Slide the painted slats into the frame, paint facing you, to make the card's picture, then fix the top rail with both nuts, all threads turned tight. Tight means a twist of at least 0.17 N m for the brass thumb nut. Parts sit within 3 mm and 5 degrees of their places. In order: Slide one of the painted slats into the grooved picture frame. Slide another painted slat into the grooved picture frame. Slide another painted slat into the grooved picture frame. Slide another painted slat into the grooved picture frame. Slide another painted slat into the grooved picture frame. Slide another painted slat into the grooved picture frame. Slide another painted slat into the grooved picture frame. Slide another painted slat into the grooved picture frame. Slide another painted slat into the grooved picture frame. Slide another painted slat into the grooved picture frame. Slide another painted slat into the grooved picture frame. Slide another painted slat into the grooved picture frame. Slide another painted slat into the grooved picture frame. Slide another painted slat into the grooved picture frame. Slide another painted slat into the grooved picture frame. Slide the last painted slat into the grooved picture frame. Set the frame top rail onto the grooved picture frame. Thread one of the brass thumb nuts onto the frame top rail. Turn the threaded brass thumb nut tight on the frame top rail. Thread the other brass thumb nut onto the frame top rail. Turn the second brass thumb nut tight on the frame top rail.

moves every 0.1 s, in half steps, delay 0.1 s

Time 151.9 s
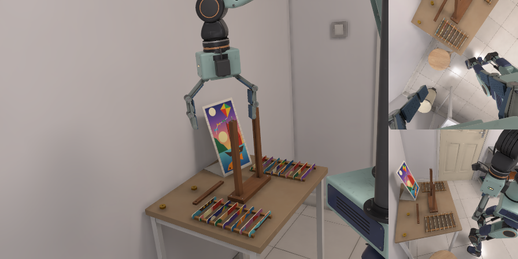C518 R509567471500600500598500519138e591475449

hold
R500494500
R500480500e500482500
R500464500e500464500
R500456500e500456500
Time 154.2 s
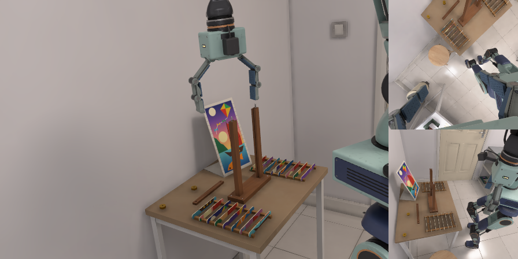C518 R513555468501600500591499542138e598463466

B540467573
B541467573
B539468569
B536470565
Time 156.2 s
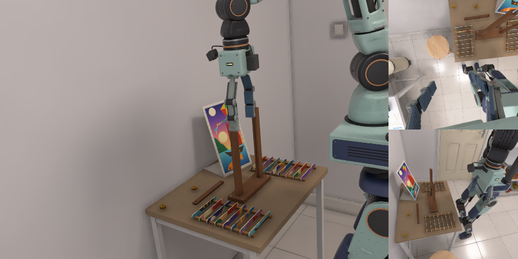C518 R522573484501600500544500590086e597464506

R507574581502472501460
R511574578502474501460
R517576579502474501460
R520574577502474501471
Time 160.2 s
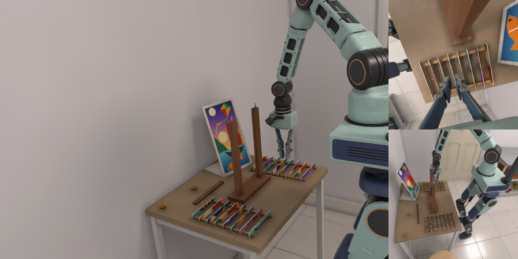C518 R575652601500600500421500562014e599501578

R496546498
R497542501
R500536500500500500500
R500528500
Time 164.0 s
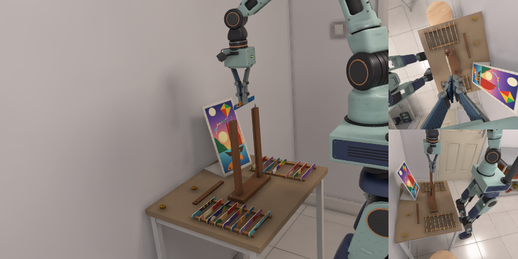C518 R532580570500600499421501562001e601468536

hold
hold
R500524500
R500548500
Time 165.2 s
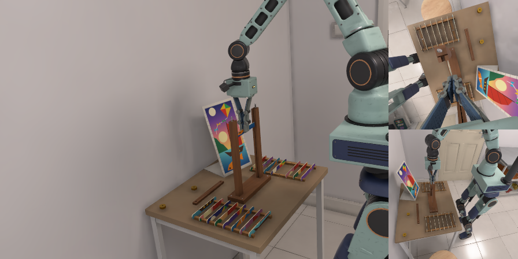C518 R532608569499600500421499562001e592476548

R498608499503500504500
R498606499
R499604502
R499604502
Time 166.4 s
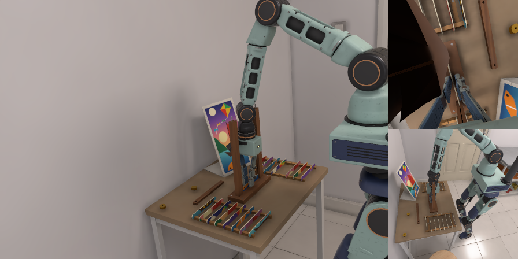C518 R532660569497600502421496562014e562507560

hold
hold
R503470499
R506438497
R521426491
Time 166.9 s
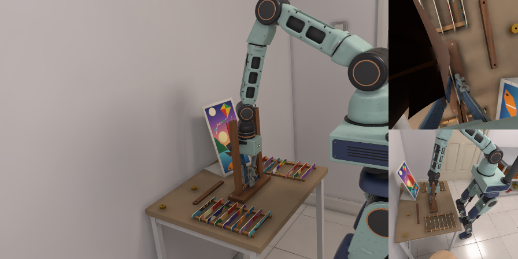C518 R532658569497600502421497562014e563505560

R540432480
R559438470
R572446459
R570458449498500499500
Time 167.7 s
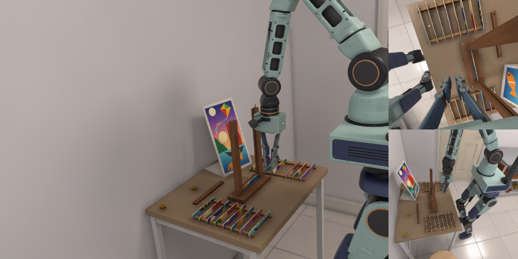C518 R552635553497600502421496562014e578481545

R443502424
R427504425
R420502428498500499500
R422500429
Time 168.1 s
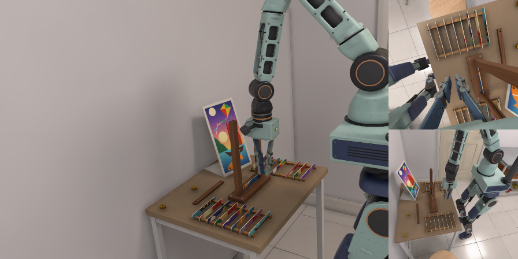C518 R539635536498600502421498562014e567482533

R425500428498500499500
R434514433498500499500
R444532443
R459556458497500501500
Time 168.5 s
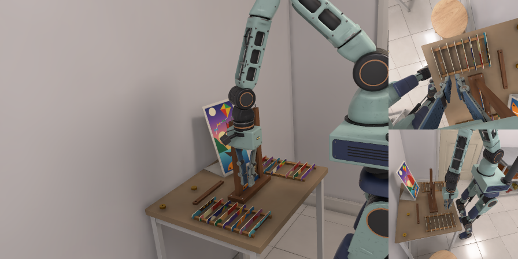C518 R525636522500600501421499562014e560486528

R470572471
R483570484
R492556494
R498530499500500500500
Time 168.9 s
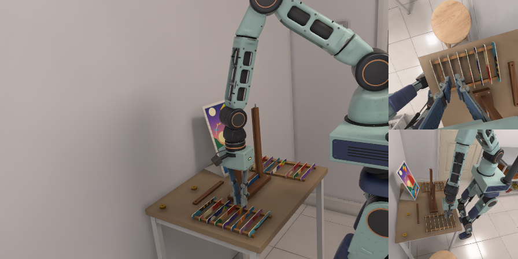C518 R518650516500600500421500562014e548497523

hold
hold
hold
R502522501
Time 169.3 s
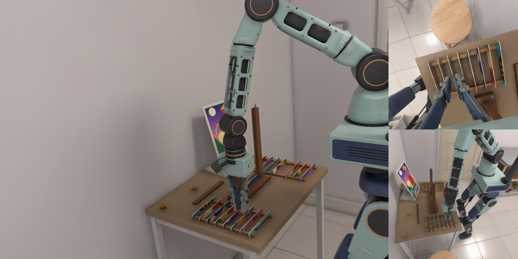C518 R518654515500600500421500562014e546500523

R504544502
R502550501
R502538501
R500520500
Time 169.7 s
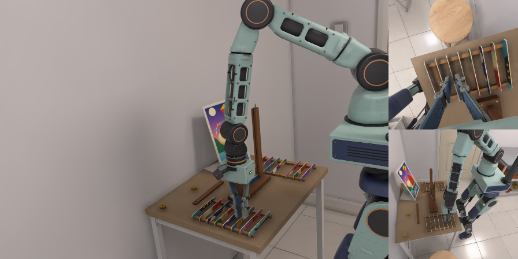C518 R519661516501600500421501562014e542506522

hold
hold
R500500500500500500486
R500500500
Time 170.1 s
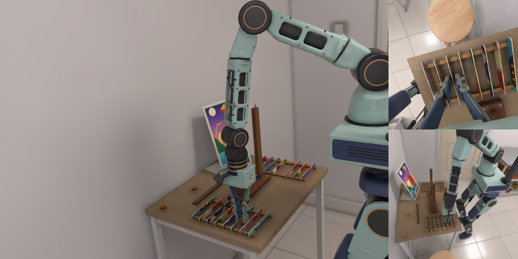C518 R519664516500600500421500562014e540508521

hold
hold
hold
hold
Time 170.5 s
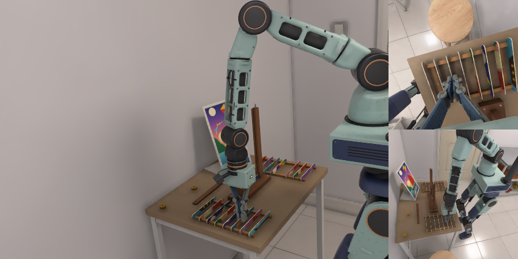C518 R519664516500600500421500562001e540508521

R500494500
R500470500
R501440503
R505412507
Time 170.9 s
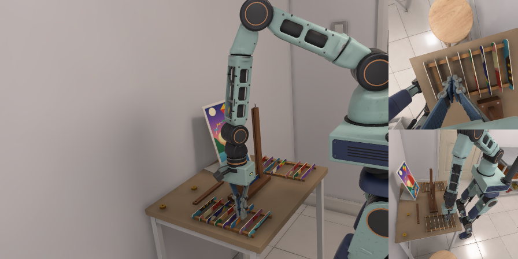C518 R519657516500600500421500562001e544503522

R509396514
R515394528
R521396541
R526400550
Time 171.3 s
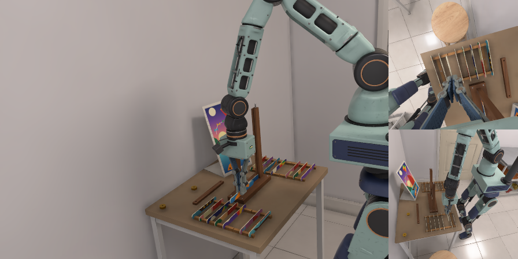C518 R521635521500600500421500562001e561486529

R526402553
R527404555
R527406555
R529406556
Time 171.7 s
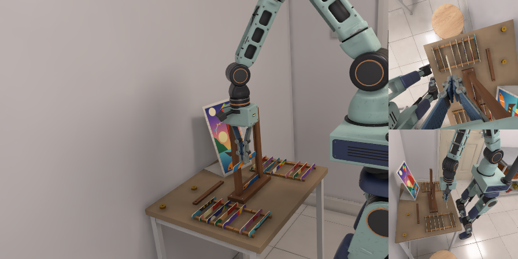C518 R526616531500600500421500562001e576476532

R527406560
R523410562
R520412569
R512418579
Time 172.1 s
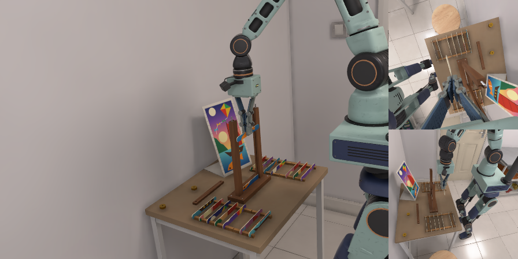C518 R532596544500600500421500562001e594468529

R506428587
R498444589
R494462583
R496488563
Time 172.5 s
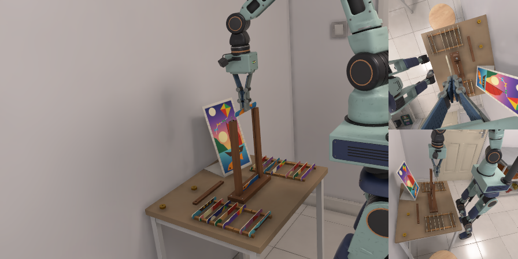C518 R533581565500600499421501562001e600466530

R496506537
R499510515
hold
R499500502502500501500
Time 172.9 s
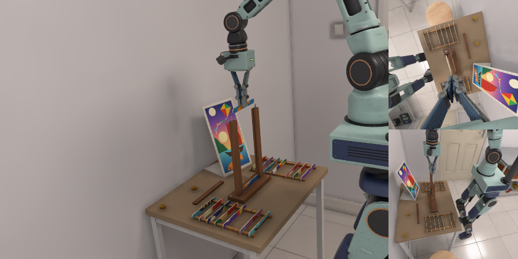C518 R533582570500600499421501562001e599468533

hold
R500504500
R500522500
R498542499
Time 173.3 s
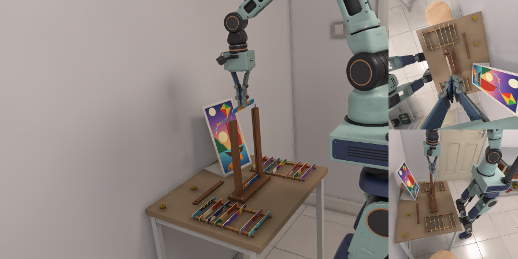C518 R532583570500600500421500562001e599468533

R498548499
R498548499
R498566499503500504500
R500588500503500504500
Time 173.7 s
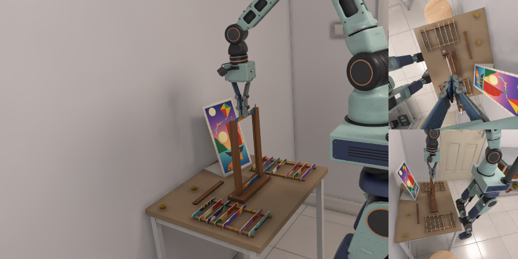C518 R532593569500600500421500562001e596470538

R499602502503500504500
R500608500
R500610500503500504500
R499614502
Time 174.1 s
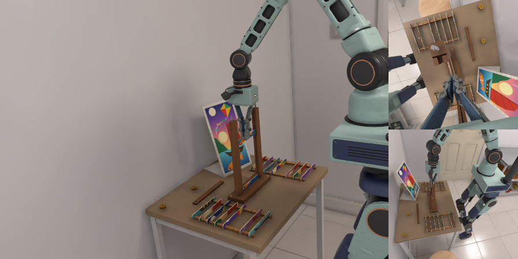C518 R533616569498600501421498562001e588477546

R497612501
R497610501
R497608501
R499600502
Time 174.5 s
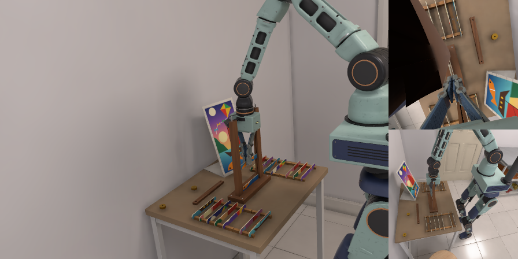C518 R533640569498600501421498562002e574490555

R497576501
R497550501502500501510
R497524501501500498508
R500508500
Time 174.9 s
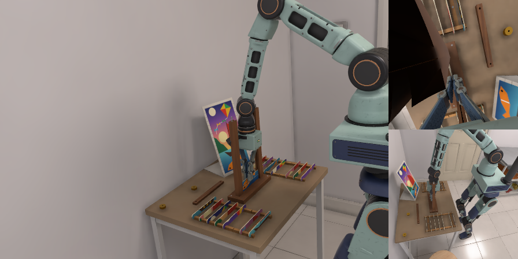C518 R532655569497600502421496562008e563502558

R503500499500500500500
hold
hold
hold
R503472499
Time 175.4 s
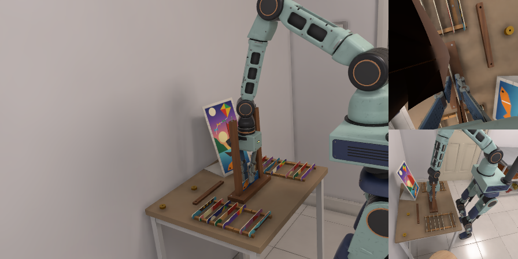C518 R532656569497600502421496562014e563503558

R506446497
R529438488
R554446479
R576454477
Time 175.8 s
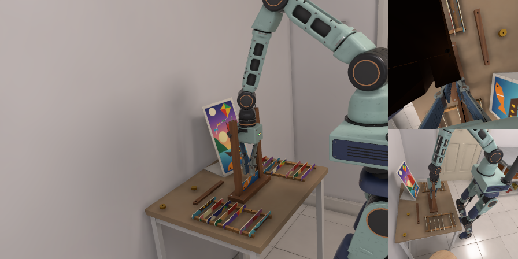C518 R535647568497600502421496562014e568495556

R590464480
R590476496
R583488519497500496500
R571504549
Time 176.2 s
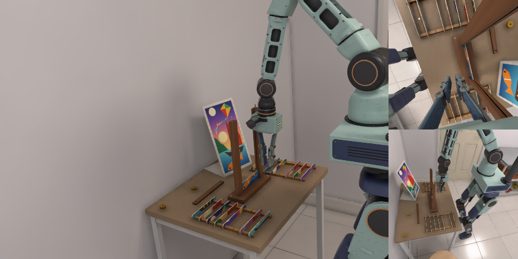C518 R555638565497600502421496562014e582484553

R561516573
R548524589
R534530597499500497500
R513536600
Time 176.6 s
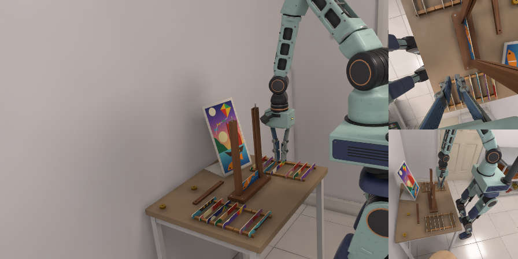C518 R566641579498600501421498561014e591487563

R494540601499500497500
R479542595
R473544590
R475538568
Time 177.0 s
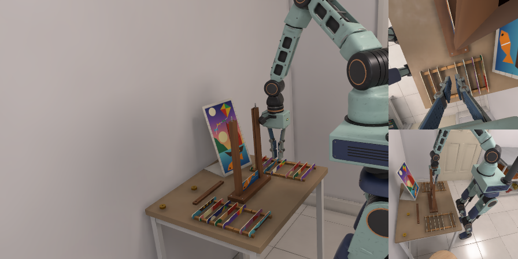C518 R566649600500600499421500561014e597500577

R482532547500500500500
R490518522
hold
hold
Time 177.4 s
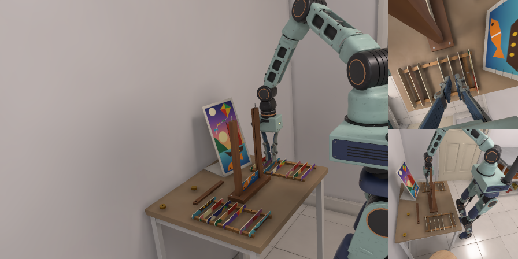C518 R562656611500600498421501561014e597510583

hold
R497516501
R498532499
R498538499
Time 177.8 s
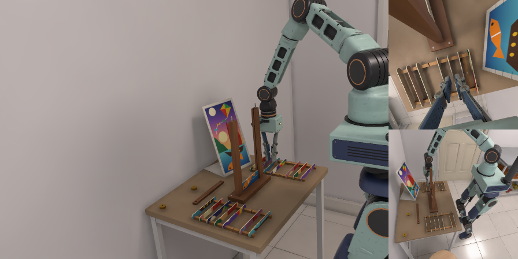C518 R562657611500600499421500561014e597511584

R500530500
R501516498
R500504500
hold
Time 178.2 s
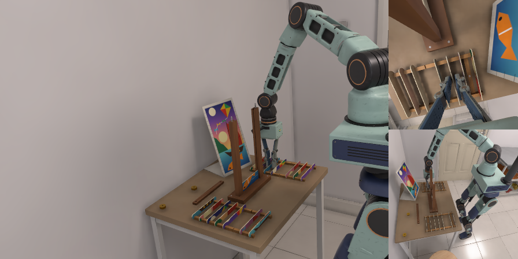C518 R562664611500600499421500561014e595516585

R500500500500500500486
hold
hold
hold
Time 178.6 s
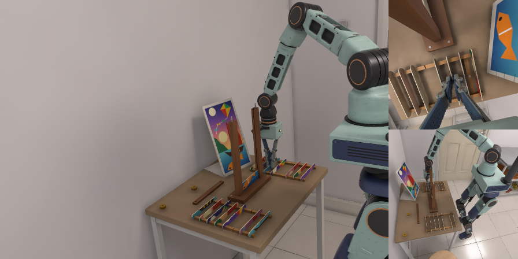C518 R562664611500600499421500561001e595516585

hold
hold
R500496500
R500474500
R499446502
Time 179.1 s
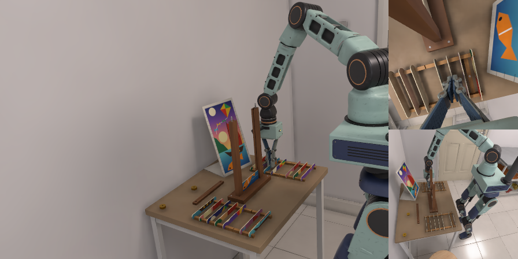C518 R562663611500600499421500561001e595516585

R497420501
R494406499
R483398498
R471400498
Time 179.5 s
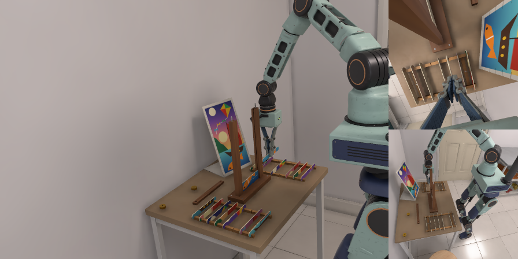C518 R561648611499600500421500562001e599504580

R463404494
R459406487
R458406482500500500500
R454408476
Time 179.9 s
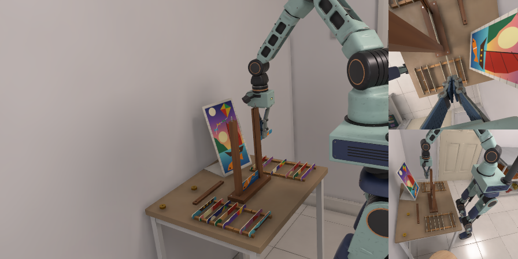C518 R553624609500600500421500561001e601489569

R454412471
R453412468
R455414465
R455416460
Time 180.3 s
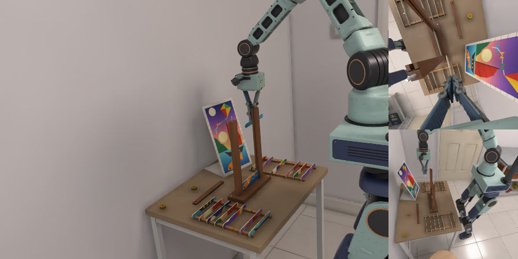C518 R544606604499600500421499561001e601483562

R459420449
R462426439
R471436426
R480450414
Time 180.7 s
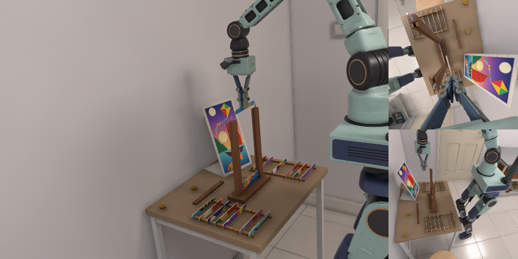C518 R535589593499600500421499561001e600475551

R489466410
R495482416
R499498438
R501508464
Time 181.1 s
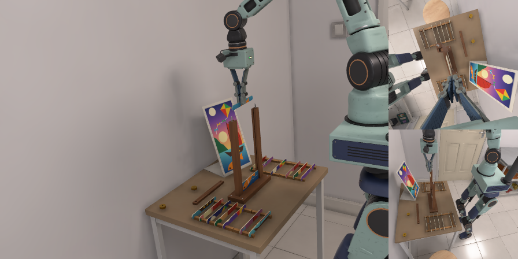C518 R532581574499600501421499561001e601469538

R500510484
hold
R500500500
hold
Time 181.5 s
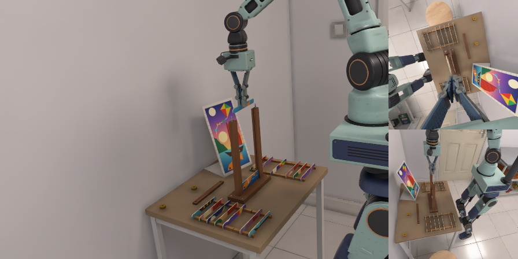C518 R532582569500600500421500561001e601468536

R500504500
R500522500
R498540499
R500546500
R500544500
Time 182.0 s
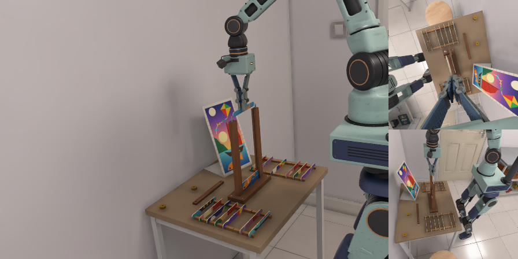C518 R532586569500600499421500562001e600469539

R498558499
R500578500504500502500
R500596500
R500602500504502505500
